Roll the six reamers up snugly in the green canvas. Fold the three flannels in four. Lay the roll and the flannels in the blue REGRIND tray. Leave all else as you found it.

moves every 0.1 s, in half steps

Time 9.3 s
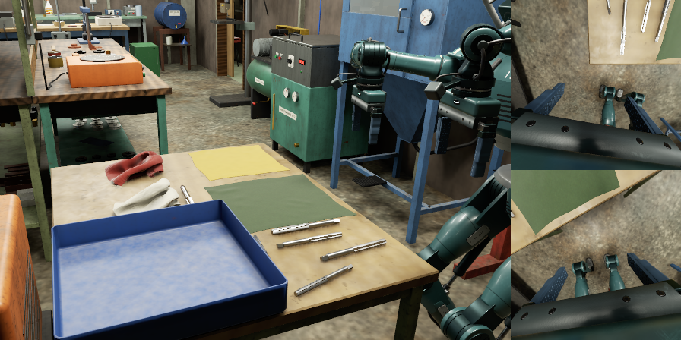C522 R574598550500600500484500599110e588554622 L596580452501600500483500599110e668518431

hold
R500496500 L500496500
R500486500e500486500 L500486500e500486500
R500470500e500470500 L500470500e500470500
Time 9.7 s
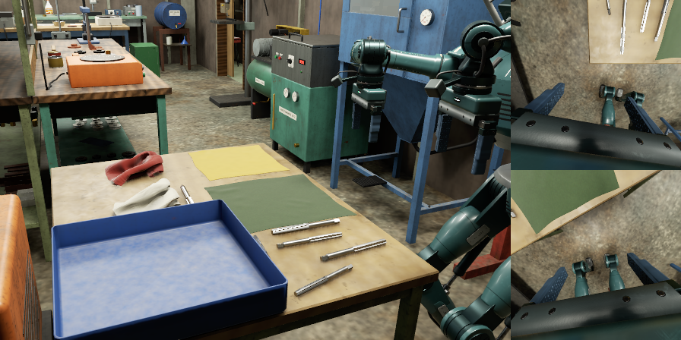C522 R574595550500600500484500599110e588553622 L596578452501600500483500599110e668518431

R500458500e500458500 L500458500e500458500
R500450500e500454500 L500448500e501454502
R500450500e500454500 L500448500e501454502
R500452500e500454500 L500452500e500456500
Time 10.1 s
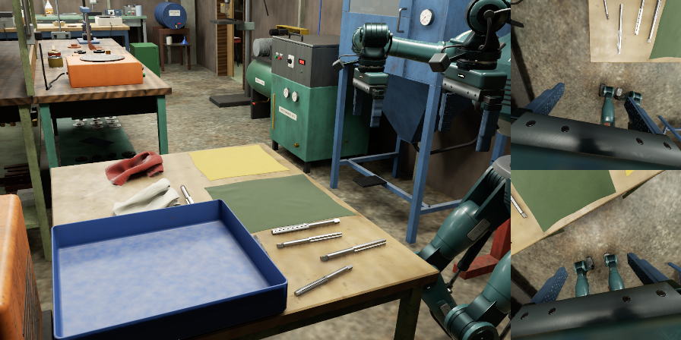C522 R574585550500600500484500599110e588543622 L596567452500600500483500599110e668508431

R500456500e500456500 L500458500e500456500
R500458500e500458500 L500460500e500458500
R500460500e500460500 L500462500e500460500
R500458500e500458500 L500458500e500460500
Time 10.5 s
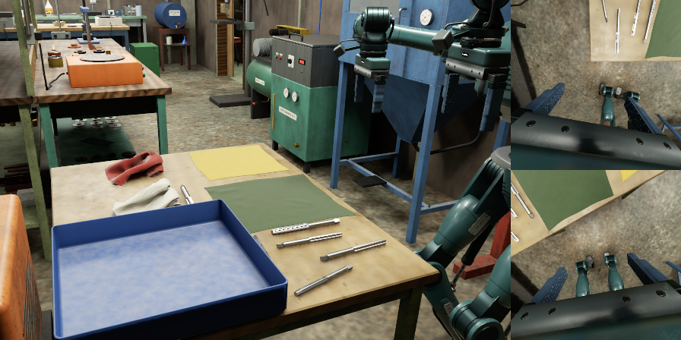C522 R574576550500600500484500599110e588534622 L596558452500600500483500599110e668499431

R500458500e500458500 L500458500e500458500
R500460500e500458500 L500458500e500458500
R500460500e500460500 L500460500e500458500
R500466500e500462500 L500466500e499460498
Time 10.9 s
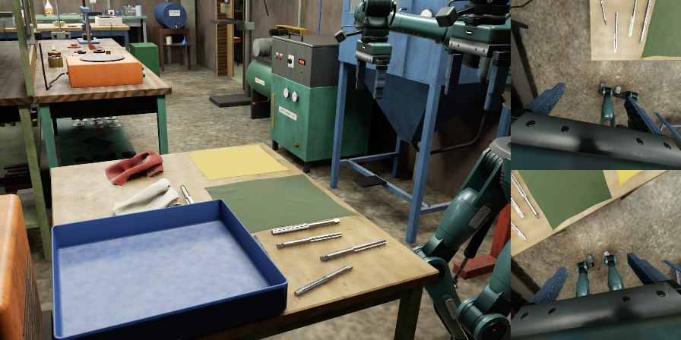C522 R574567550500600500484500599110e588525622 L595549452500600500483500599110e668490431

R500478500e498470501 L500478500e498468496
R500492500
hold
L500500500
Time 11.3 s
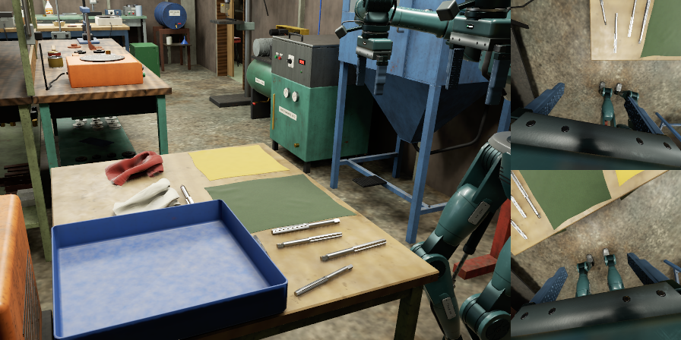C522 R574565550500600500484500599110e588522622 L596548452501600500483500599110e667486431

hold
hold
B501500501
B507497503
B517494508
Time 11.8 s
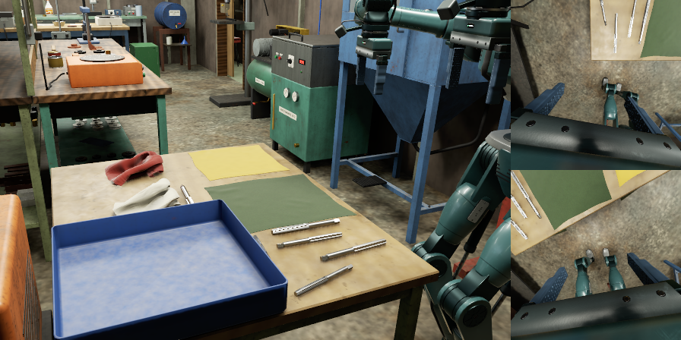C522 R574565550500600500484500599110e587522622 L596548452500600500483500599110e667486431

B529490513
B539486517
B548483521
B555481524
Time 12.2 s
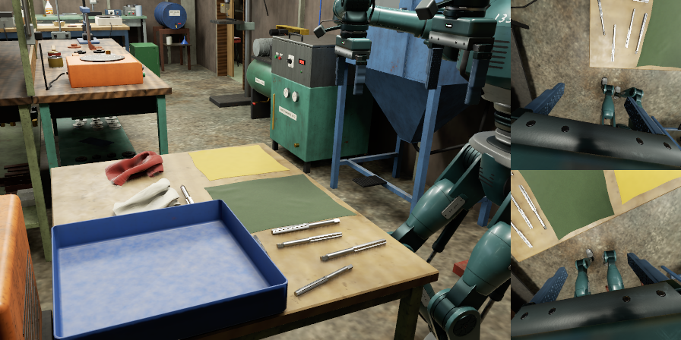C522 R558565547500600500479500598110e567522620 L584548450500600500478500598110e657486433

B560480527
B562479528
B563479529
B563479528
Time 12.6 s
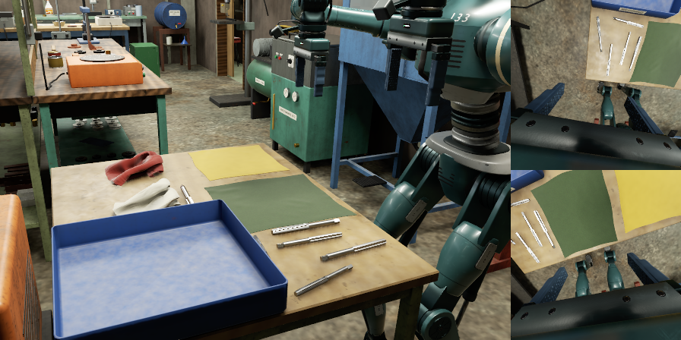C522 R531565540500600500471500596110e534522614 L565548446500600500470500595110e639486435

B560480527
B554482524
B547484521
B538487518
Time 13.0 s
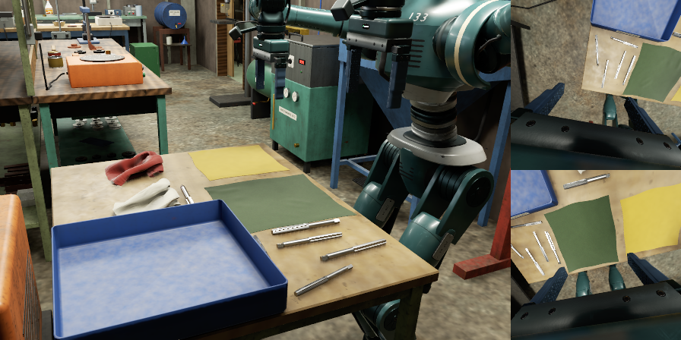C522 R507565532500600500464500593110e505522606 L548548441501600500463500593110e623486435

B529490514
B518494508
B508497503
hold
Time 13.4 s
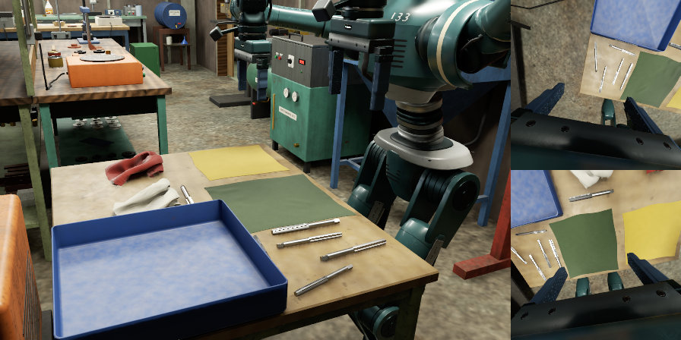C522 R498565529500600500461500592110e494522603 L541548439501600500461500592110e617486435

hold
hold
hold
hold
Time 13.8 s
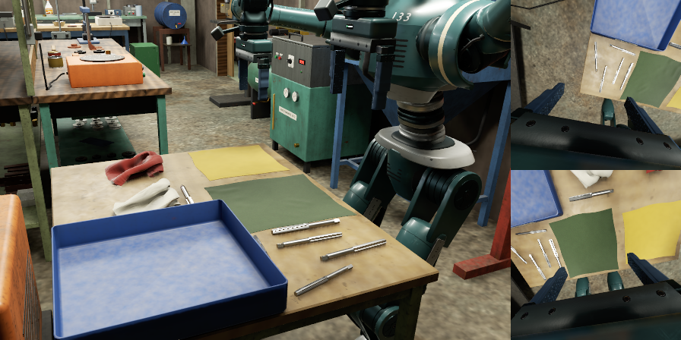C522 R499565529500600500461500592110e495522603 L542548439501600500461500592110e617486435

hold
hold
R502502499499500498500
R508504494497502495500
R515508486495506489500e500500500
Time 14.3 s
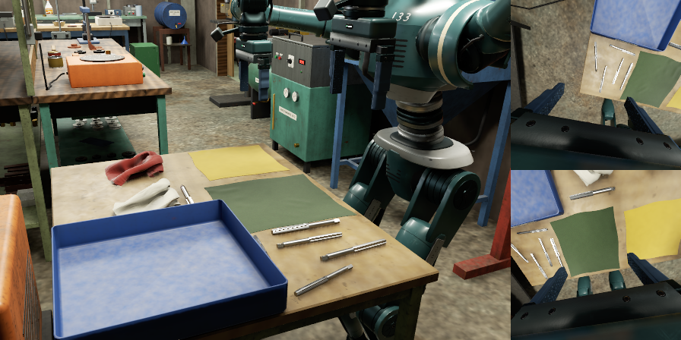C522 R500566528503600498462503593110e495522603 L542548439501600500461500592110e617486435

R523510479492508484500e500500496
R531512473490512480500e499506498
R540514464487516473500e499508498
R546514457484520468500e499510494
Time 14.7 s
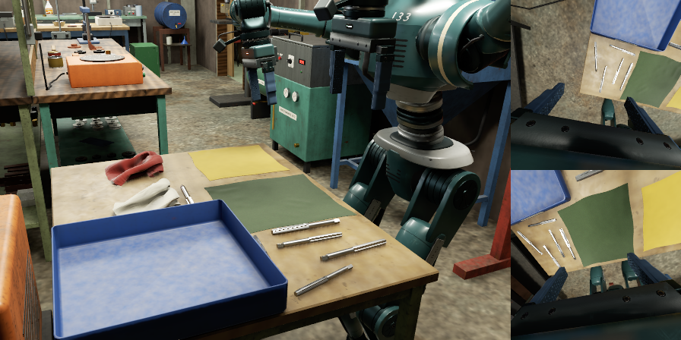C522 R507569521519598489473516595110e494523602 L542548439501600500461500592110e617486435

R550508453484524463500e499510494
R555504445483530457500e499512494
R554498437482536451500e499514494
R550492430484544445500e499516494
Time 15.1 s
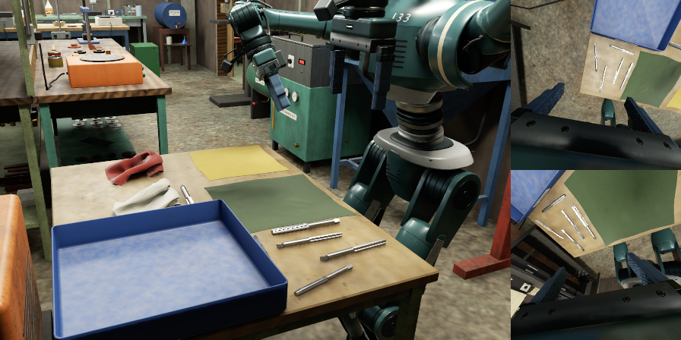C522 R517569511541587473499530595110e494525600 L542548439501600500461500592110e617486435

R543484425486550440500e499518494
R529478420488556437500e499520494
R511472416491562433500e499522494 Le502498499
R490472413495566427500e498524492
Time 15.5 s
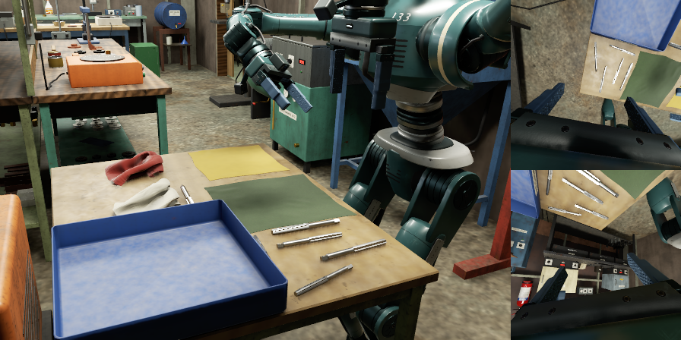C522 R523564492560555442556523580110e494529598 L542548439500600500461500592110e617486435

R468476413497572423500e499522494
R443486417502578423500e500522491
R418500425507582420500e501526493
R394514437509586419500e502526495
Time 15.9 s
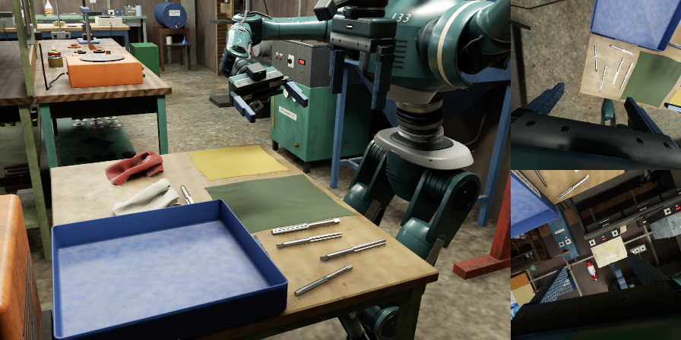C522 R513561477546530416589483542110e494534596 L542548439501600500461500592110e617486435

R379528451509588424500e502522495
R373536465509586428500e503522492
R376536480508584436500
R383530494507580443500e502506486
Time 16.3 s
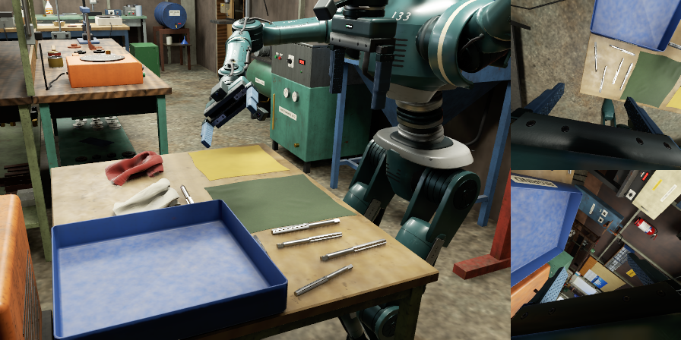C522 R484569468495524403570432480110e495538594 L542548439501600500461500592110e617486435

R396528507510576448500e502502486
R413530519513572451500e503506487
R435540531517566453500e503506483
R454550541521562453500e503502483
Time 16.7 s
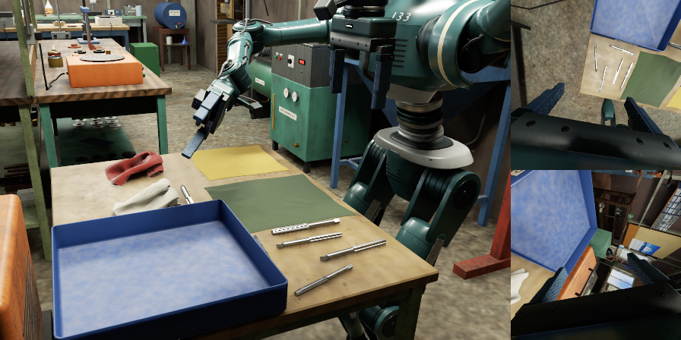C522 R467577473460542419522418447110e495539591 L542548439501600500461500592110e617486435

R471556550524558454500e503502483
R484558557527554455500e503502483
R492558564528550457500e503504487
R497552571527548455500e502506495
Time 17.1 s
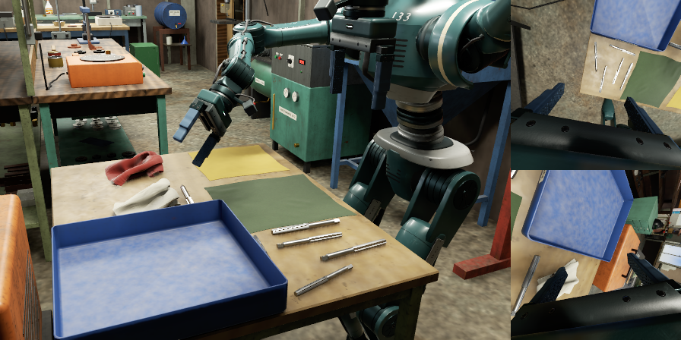C522 R464589485453570447472431433110e496539588 L542548439501600500461500592110e617486435

R499544574525548456500e502510499
R500538576521550458500e502514504
R499532574518548460500e501516502
R500526572517546462500e502516508
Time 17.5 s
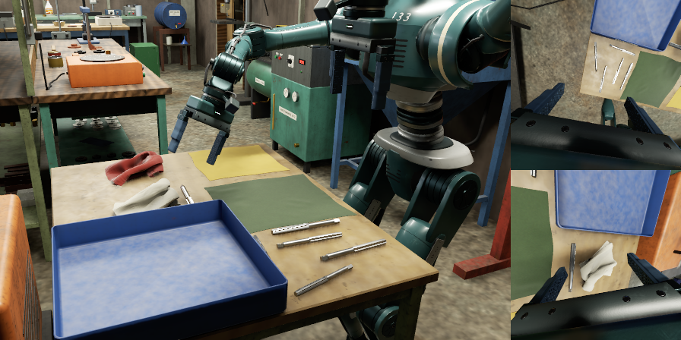C522 R464596499462588471436453440110e496542588 L542548439501600500461500592110e617486435

R502520566514542466500e501514506
R505518558513538469500e502512508
R506514548512532474500e502510508
R509510540509524478500e501510506
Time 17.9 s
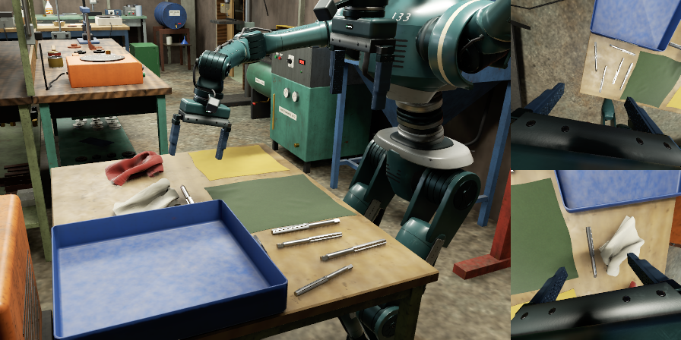C522 R465600513480598490411478460110e496545590 L542548439501600500461500592110e617486435

R509506531507518483500e500508504
R506504521505512488500
R502502513504508494500
hold
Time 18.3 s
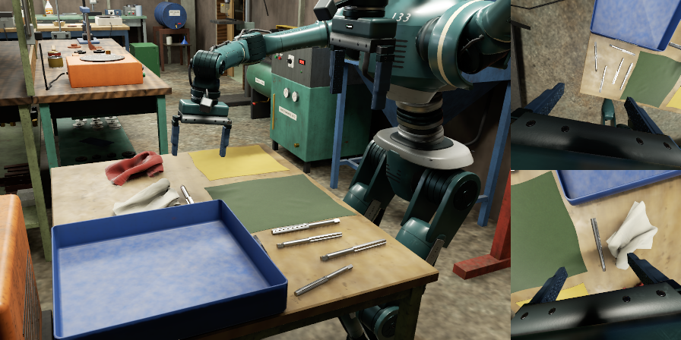C522 R466601517487599494407486466110e496546591 L542548439501600500461500592110e617486435

hold
hold
L502500499
L505502493500498500500
L513504482498494501500
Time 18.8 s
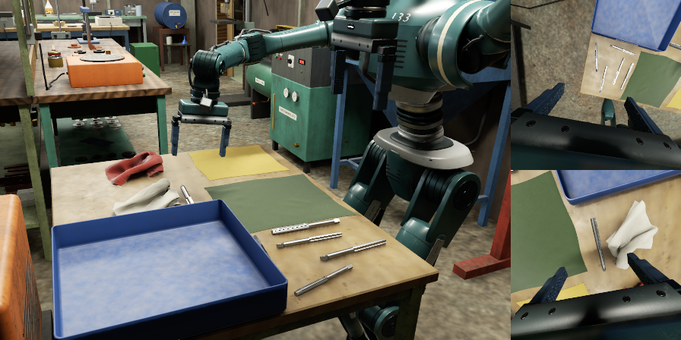C522 R466601517487599495407486467110e496546591 L542548438501600500460500592110e617486435

L521506470498490501500
L531510460499486503500e536514491
L540514451497484504500e546520490
L547522447499482503500e552528487
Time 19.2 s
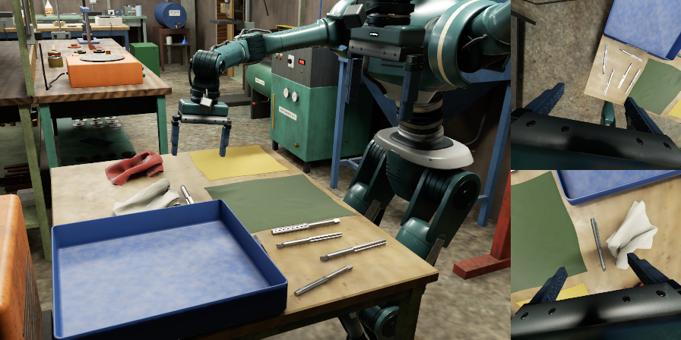C522 R466601517487599495407486466110e496546591 L550550429498600498450501587110e625490433

L553532444501478502500e555540486
L556542447501478502500e557550485
L557554453504478503500e557560485
L553566467505480502500e552570483
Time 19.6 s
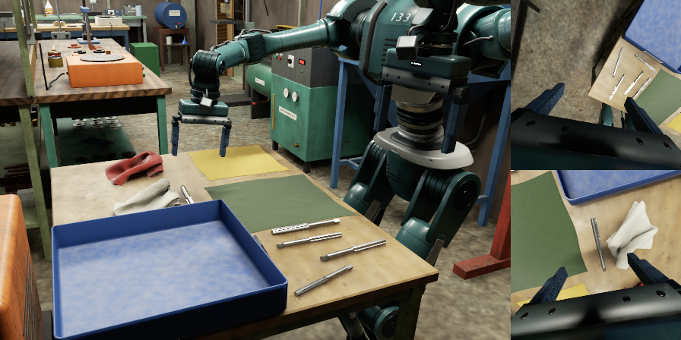C522 R466601517487599495407486466110e496546591 L561558419496600500438498579110e637500430

L541578479507484501500e545582482
L523586493509490504500e532590484
L504588509510494506500e520596486
L491590531513496504500e504604485
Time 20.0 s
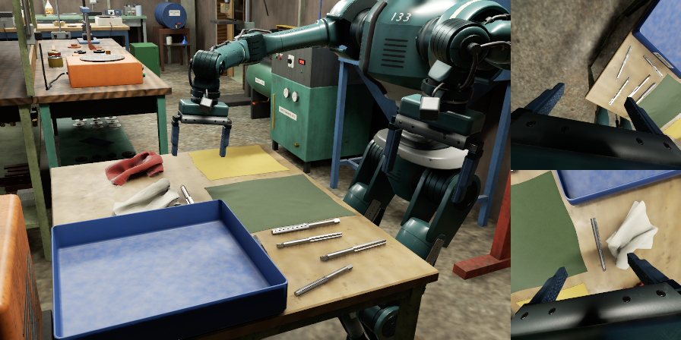C522 R466601517487599495407486466110e496546591 L566576417492600506432491572110e644520426

L479592555518496500500e484610486
L462588575519498497500e465608488
L451580590518504495500e445602492
L438562600513510496500e424590496
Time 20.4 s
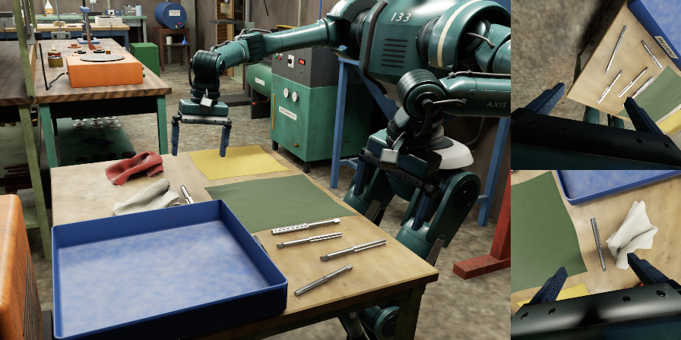C522 R466601517487599495407486466110e496546591 L559594431493598519431482570110e637542424

L434548609509514496500e412574499
L432534610503518496500e403560504
L435522607498522496500e399546508
L439512602495524498500e396530512
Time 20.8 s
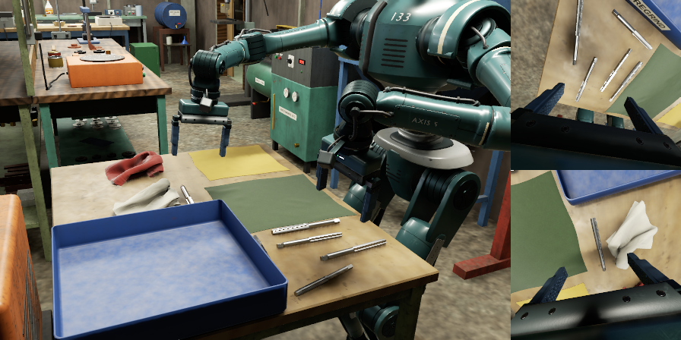C522 R466601517487599495407486466110e496546591 L543603457500598522442482579110e617556424

L446502592489524501500e403516515
L453498584486522503500e406506518
L459494574486520503500e413496519
L467492564484518504500e424488518
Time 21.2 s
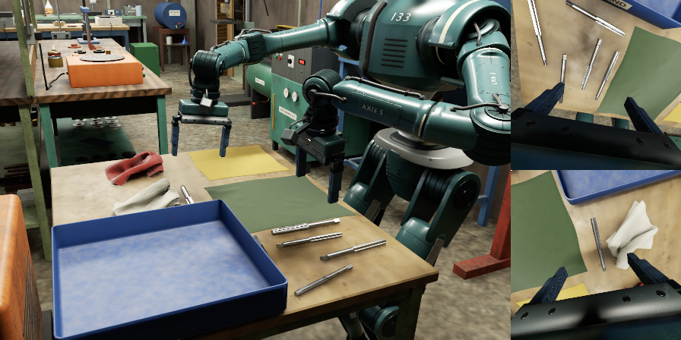C522 R466601517487599495407486466110e496546591 L533603474503599512455491589110e597558428

L472490552485516505500e436486519
L480492541487514504500e448488517
L486494530488512504500e460486513
L490494521492508502500
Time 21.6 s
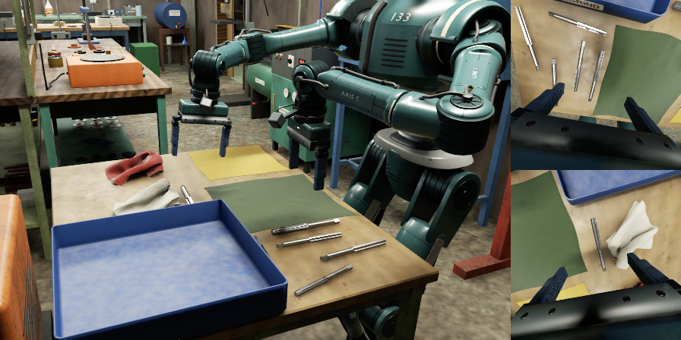C522 R466601517487599495407486466110e496546591 L529601482500600501464499593110e585555431

L493496513496504502500
L496498506498502501500
hold
hold
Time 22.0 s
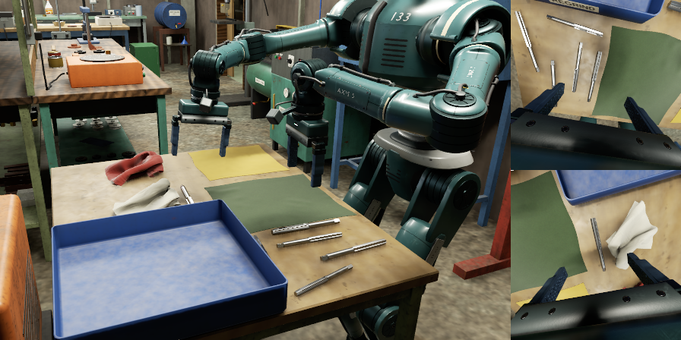C522 R466601517487599495407486466110e496546591 L528601483500600500465500594110e582554432

R500502500500500500460 L502504499500500500460
R499506498500500500460 L502506499500500500460
R498514496500500500460 L500514500500500500460
R496524496500500500460 L500524500500500500460
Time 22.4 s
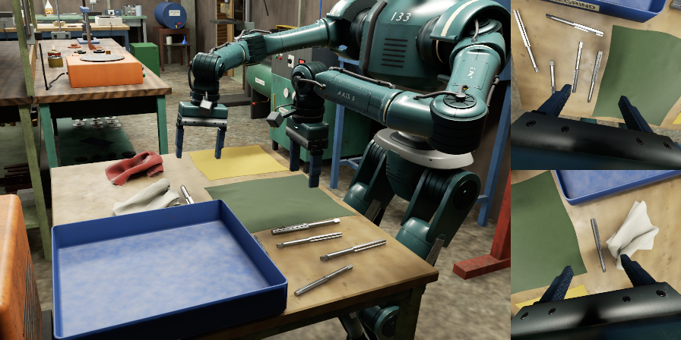C522 R466603517487599495407486466082e497547590 L529603483500600500465500594082e583555432

R494534496500500500460 L502534499500498500460
R491542496500500500460 L501538497500498500460
R493544495500500500460 L501540497500500500463
R492544493500500500468 L499540498500500500500
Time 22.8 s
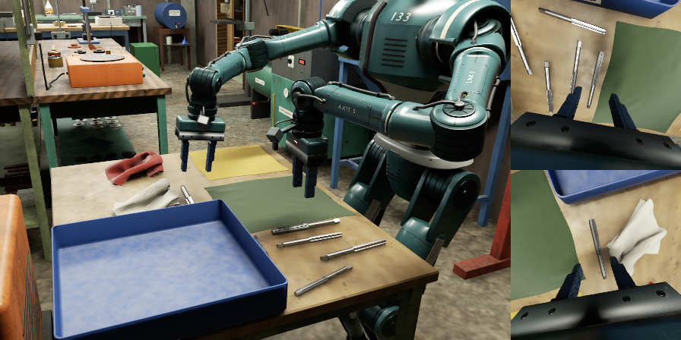C522 R464612516488599495407487467046e498550588 L529611482500600500465500594046e584558433

R490542494 L502540499
R490542494 L502540499
R494540496 L502540499
R496536496 L500540500
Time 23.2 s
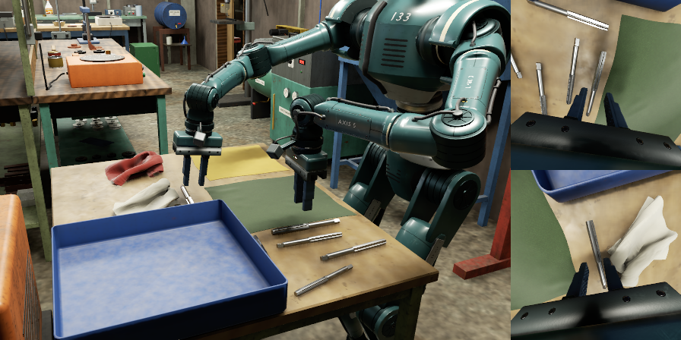C522 R462620514487599495407487467028e500554584 L529619482500600500465500594032e585562434

R496534497 L500538500
R495532498 L500536500
R495526498 L500530500e501506502
R497522499 L501524502e499504503
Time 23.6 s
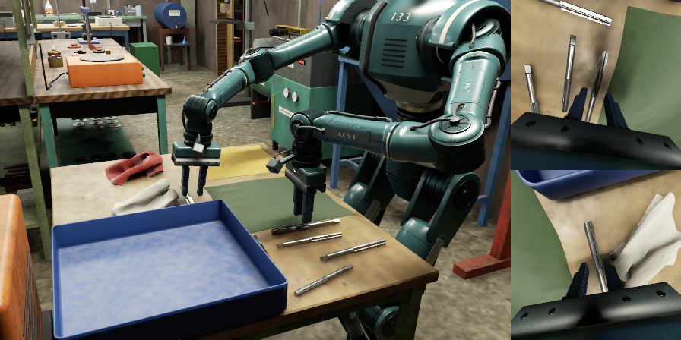C522 R461626514487599495407486466028e502557582 L529626482500600500465500594032e586565435

R498514501 L498514501e499502503
L500508500
hold
hold
R500500500 L500500500
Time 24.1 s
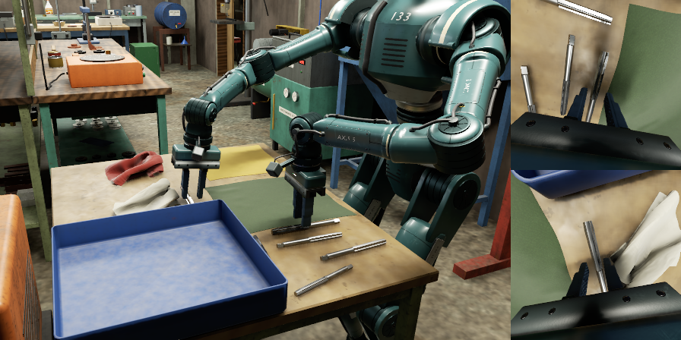C522 R461628514487599495407486467028e502558581 L529628482500600500465500594032e586565435

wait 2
R500502500
R499504498
R499508498
R500510500
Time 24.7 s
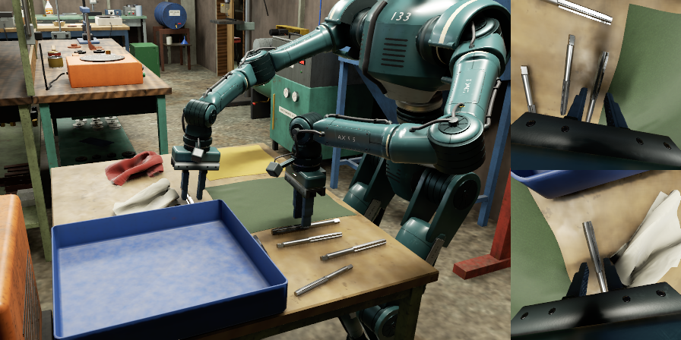C522 R461629514487599495407486467028e502558581 L529628482500600500465500594032e586565435

R500510500
R500510500
R499510498
R498510501
